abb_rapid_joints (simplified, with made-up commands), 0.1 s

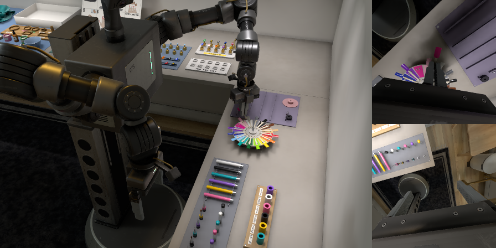R joints -8 137 5 124 -56 33 140, 369 -462 284, 0 0 -100, 0 -100 0, 110. L joints 103 33 -116 117 -69 2 124, 465 233 74, 0 0 -100, 75 66 0, 4. Torso joints 675. Base. Camera 691 -995 1023, -29 72 -63, 94 34 -3
T_ROB_R: MoveAbsJ [-7.7,136.5,4.8,124.2,-55.9,33.4,140.1], v10, fine, tool0;
T_ROB_R: g_MoveTo 110.0;
T_ROB_L: MoveAbsJ [103.3,32.7,-115.5,116.8,-69.0,1.9,123.5], v10, fine, tool0;
T_ROB_L: g_MoveTo 3.9;
Set_torso [675.0];
Set_base [0.0,0.0,0.0];

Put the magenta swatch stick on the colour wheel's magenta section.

T_ROB_R: MoveAbsJ [-7.7,136.6,4.9,124.3,-55.9,33.4,140.2], v10, fine, tool0;
T_ROB_L: MoveAbsJ [100.9,27.2,-113.3,114.1,-69.5,1.7,146.6], v300, fine, tool0;
T_ROB_L: g_MoveTo 1.8;
